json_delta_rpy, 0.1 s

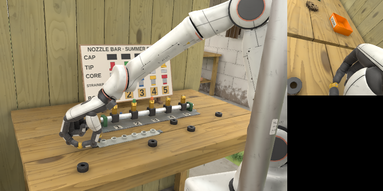R 373 501 35, 2 4 -100, 37 93 5, 1, tips 24 49 155, 26 81 157, 9 62 95, -14 57 85, -30 57 77. Base. Camera -432 534 467, 91 -29 -29, -29 -96 5

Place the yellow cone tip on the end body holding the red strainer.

{"arm": {"position": {"x": 12.2, "y": -20.1, "z": 6.4}, "rotation": {"roll": -0.2, "pitch": 0.2, "yaw": -1.8}, "grip": 0.00, "middle": {"middle_x": 0.0, "middle_y": 0.0, "middle_z": -1.2}, "ring": {"ring_x": 0.0, "ring_y": 0.3, "ring_z": -1.1}}}
